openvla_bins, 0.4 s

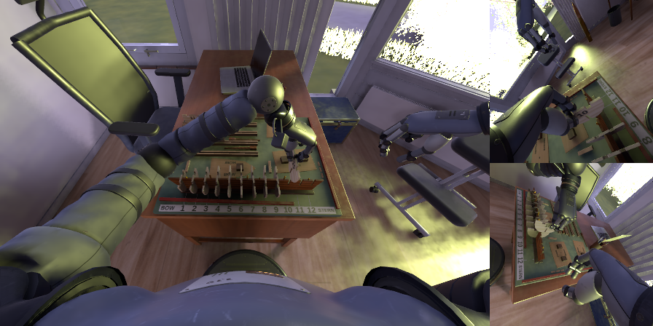R 369 -22 403, 0 58 82, -76 -54 37, 20, tips 15 29 125, 24 64 125, 6 64 125, -10 40 66, -21 39 60. L 145 -15 484, -1 57 82, -100 2 -2, 0, tips 15 -40 124, 24 -54 126, 7 -55 125, -10 -43 56, -22 -42 51. Base. Head 0 54. Camera 568, 0 -58 -82

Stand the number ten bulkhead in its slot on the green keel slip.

128 128 128 128 128 128 53 128 128 128 128 128 128 128 128 128 128 128 128 128 128 128 130 137 139 129 130 132 0 128 128 128 128 128 128 128 128 128 128 128 128 128 128 128 128 128 128 128 128
